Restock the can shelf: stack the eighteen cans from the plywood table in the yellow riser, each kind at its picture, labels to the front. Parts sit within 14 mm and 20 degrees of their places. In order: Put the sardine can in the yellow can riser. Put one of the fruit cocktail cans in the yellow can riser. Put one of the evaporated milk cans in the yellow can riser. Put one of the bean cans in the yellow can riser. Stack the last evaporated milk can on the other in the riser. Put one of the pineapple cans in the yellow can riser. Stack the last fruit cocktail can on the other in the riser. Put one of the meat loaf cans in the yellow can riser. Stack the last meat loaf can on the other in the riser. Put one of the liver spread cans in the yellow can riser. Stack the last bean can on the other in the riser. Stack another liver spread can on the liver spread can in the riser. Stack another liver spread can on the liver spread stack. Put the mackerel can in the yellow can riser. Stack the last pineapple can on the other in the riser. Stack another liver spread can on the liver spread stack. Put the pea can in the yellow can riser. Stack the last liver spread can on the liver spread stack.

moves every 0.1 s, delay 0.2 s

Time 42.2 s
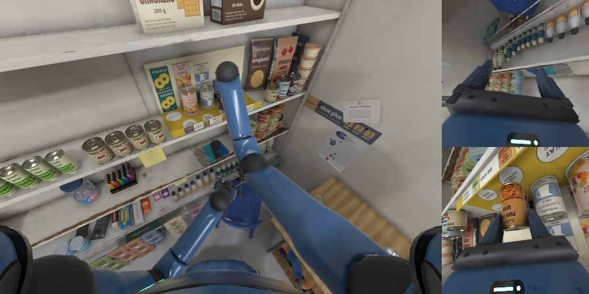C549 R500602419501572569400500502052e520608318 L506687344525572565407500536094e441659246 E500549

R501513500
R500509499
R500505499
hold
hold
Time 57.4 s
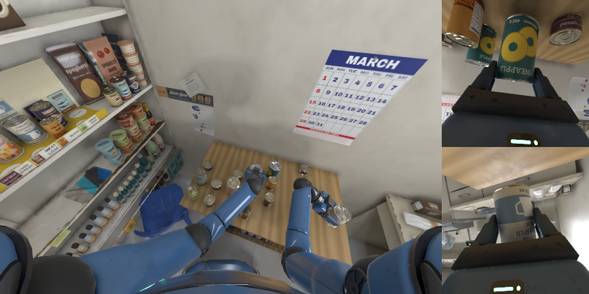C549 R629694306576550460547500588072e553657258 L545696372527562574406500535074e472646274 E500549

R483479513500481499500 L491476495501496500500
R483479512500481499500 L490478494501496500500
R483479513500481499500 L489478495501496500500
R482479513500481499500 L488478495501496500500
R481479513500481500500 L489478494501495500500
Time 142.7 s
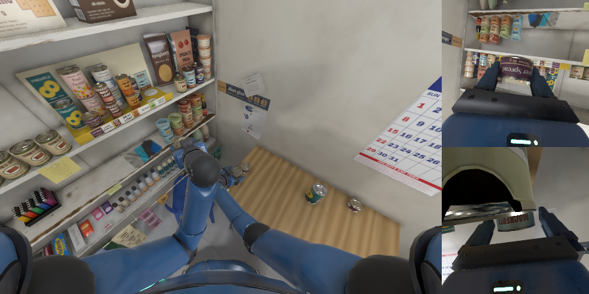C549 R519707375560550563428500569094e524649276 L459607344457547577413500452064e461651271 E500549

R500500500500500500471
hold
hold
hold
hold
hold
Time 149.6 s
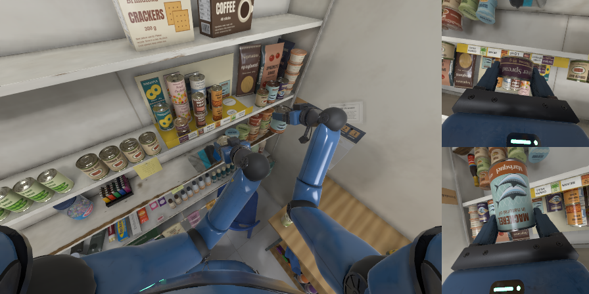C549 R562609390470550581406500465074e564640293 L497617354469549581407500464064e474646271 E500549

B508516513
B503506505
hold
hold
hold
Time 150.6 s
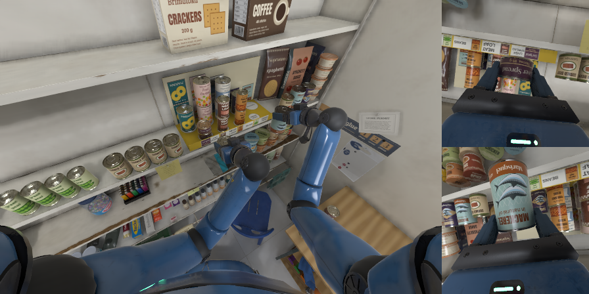C549 R562609390470550581406500465074e562640293 L497616354468548582407500464064e473646272 E500549

R503484531501491500500 L492488506494494498500
R492487539501493500500 L486487511494494497500
R481492544 L481489517494494497500
R473496545500499500500 L477491523495495497500
R470496544 L476492527497497498500
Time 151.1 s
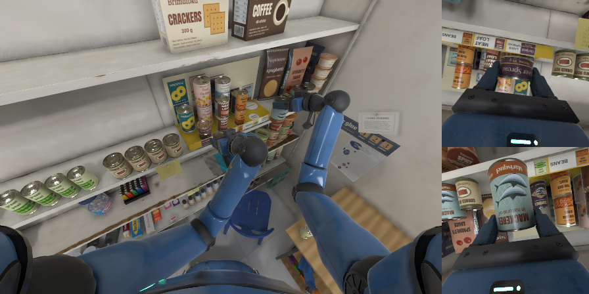C549 R562603402460550577411500454074e567628305 L493612357464555575409500457064e476641280 E500549

R471496543 L478495529499499499500
R474497542 L482498529
R476497541 L485498528500500500500
R478498538 L486499525
R481502531 L488499520
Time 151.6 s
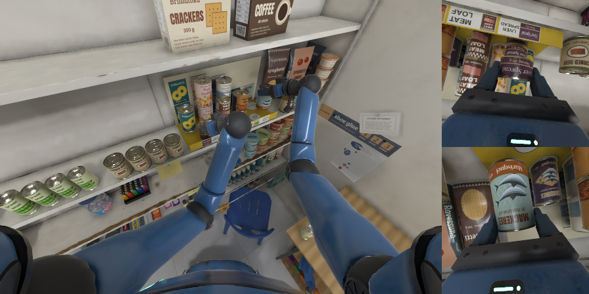C549 R549602430458550576413500452074e561614318 L482609373462562569412500452064e475635291 E500549

R485506523 L489499515
R490512513 L492501510
R494517506 L495504506
R497519501 L498506502
R500515499 L500507500
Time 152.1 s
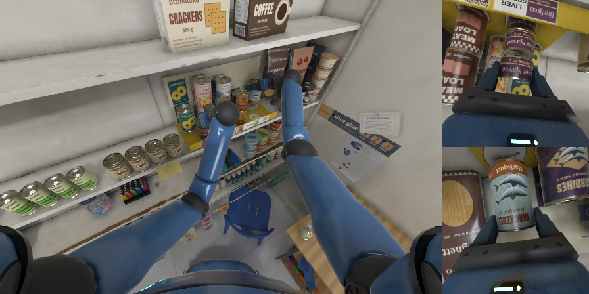C549 R540605446458550576412500452074e556600325 L476610384462562569412500452064e471633297 E500549

R501509498 L500505499
R500505498 L500503498
hold
hold
hold
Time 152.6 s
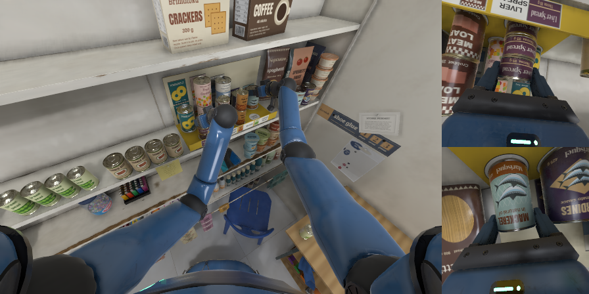C549 R539613447458550576412500452074e555602324 L475613385462561569412500452064e469634296 E500549

R499502500499500500511 L499502500500500500515
hold
R499502499
hold
L499501500
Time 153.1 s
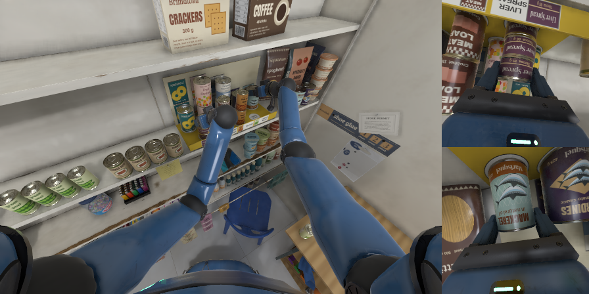C549 R539613447458550576412500452079e555602325 L475613386462561570412500452064e469634297 E500549

hold
L501498498
R502498497 L503497495
R503497495 L506495490
R504496492 L510491482
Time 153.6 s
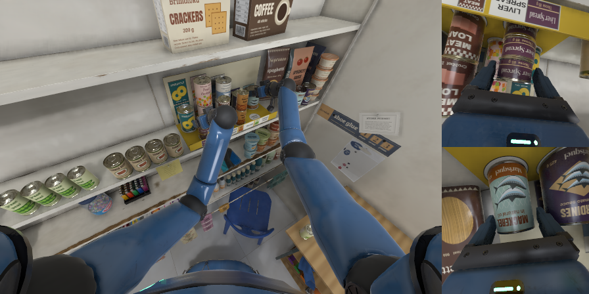C549 R539614447458550576412500452085e555602324 L475613385462561569412500452079e469634296 E500549

R506495489 L515488474
R508493485 L519490466
R510491481 L522494461
R513490477 L522502462499502500500
R516491474 L521510466499504500500
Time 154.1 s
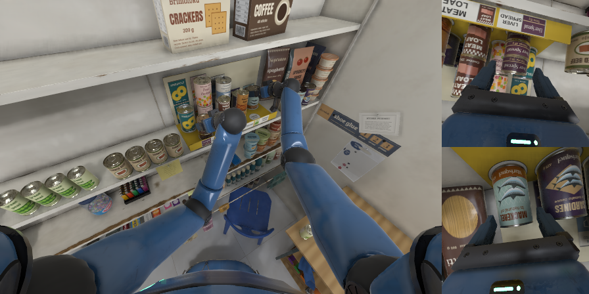C549 R542612442458550576412500452085e557608322 L481609374462561570412500452079e474635292 E500549

R516494471 L517513474499508500500
R516498470 L512513483499512499500
R516501470 L507512492499516499500
R517503470 L505511497498519500500
R517504470 L504510499498519500500
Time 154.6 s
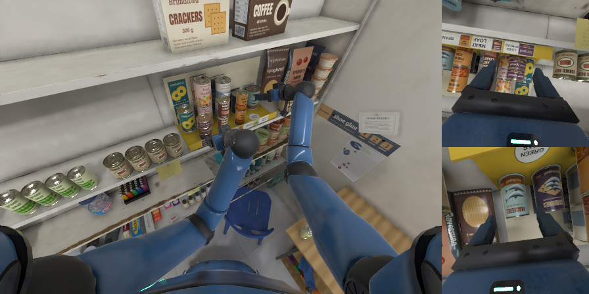C549 R550608427459550576412500452085e560619315 L491613358471562573407500463079e475641281 E500549

R517504470 L504509499499519500500
R516506472500499500500 L505509499499519500500
R515508474500499500508 L505509498498519500500
R512511477499499500500 L505509498498519500500
R510515481498498499500 L504509498499519500500
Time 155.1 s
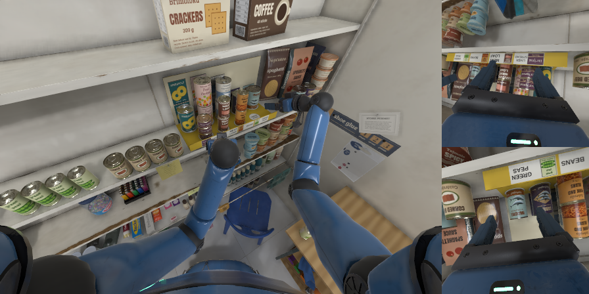C549 R559610411458550576412500452085e565629305 L494619357499564577400499499079e466647277 E500549

R508519485498498498500 L504509498499520500500
R506523487497498498500 L504509497499520500500
R505526490497498498500 L504509497499519500500
R503529493497498498500 L504509497498519500500
R501532496496497498500 L504509496498519501500
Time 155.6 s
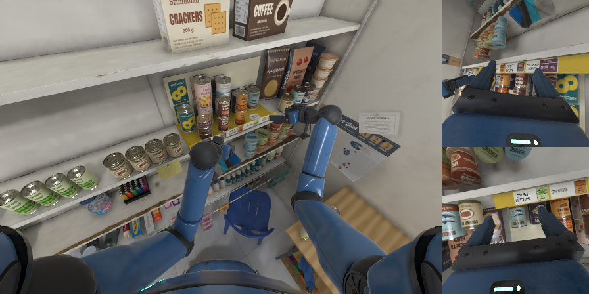C549 R564619400457553573414500449093e567636297 L496624355526566570406499535079e457651275 E500549

R500534498496497498500 L504510496499519501515
R500535499496497497500 L503510497499519501500
R499536499495497497500 L503509496499519501500
R499536499496497497500 L503509496499519501500
R499536499496497497500 L503509496499519501500
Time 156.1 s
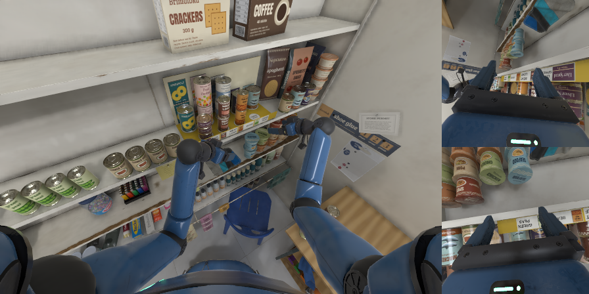C549 R565637398456560567417500445093e566640293 L498630353548568555425499567079e451652275 E500549

R499535498496497497500 L502509495499519501500
R500535498496497497500 L502509495499519501500
R500533499496497497500 L502509495499519501500
R500529499497498497500 L502509495499519501500
R500523499498498498500 L502508496499517501500
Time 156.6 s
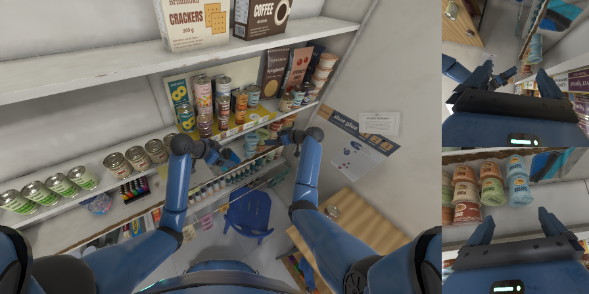C549 R564657398456567559420500440093e564641291 L500635351563570533454500589094e448651278 E500549

R500518499498498499500 L501507496500515501500
R500511499498499499500 L500505497500511501500
R500506499 L500503498500506501500
R500503499
L500500499500501500500
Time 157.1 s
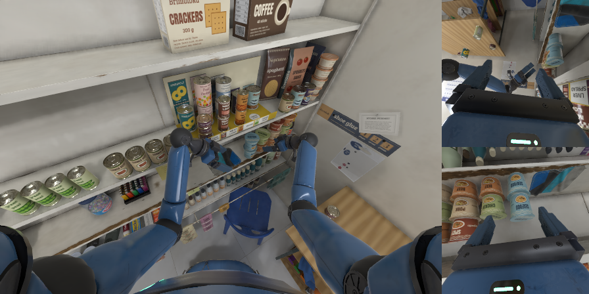C549 R564669397456571554422500437093e564641291 L501639349569572513481500598094e447649282 E500549

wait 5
L500500500
hold
hold
hold
B499498498
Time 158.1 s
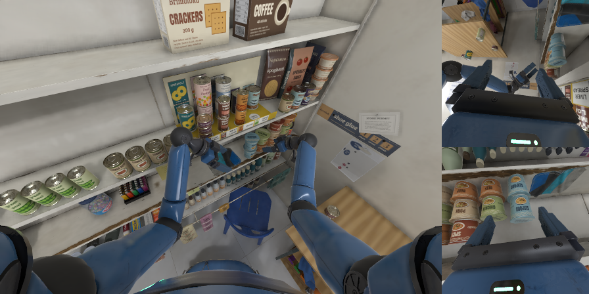C549 R564670397456572554422500437093e564641291 L501639349569572510485500599094e447649283 E500549

B498493493
B497488488
B495484484
B493480480
B492475475
B491471470
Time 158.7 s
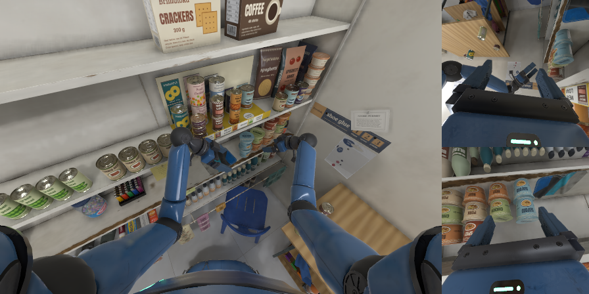C549 R565670397456572554422500437093e565641291 L501640349569572510485500599094e448649283 E500549

B489467467
B488464464
B487461460
B486459457
B485456455
